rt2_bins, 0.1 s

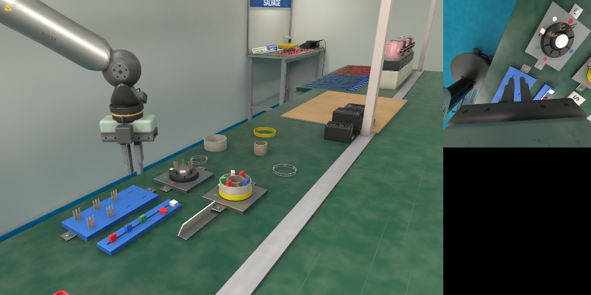R 414 -328 67, 1 0 -100, 55 -84 0, 12. Base. Camera -23 -879 386, 76 53 -37, 57 -82 -1

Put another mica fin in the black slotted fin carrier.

0 121 129 127 128 128 114 228 128 128 128
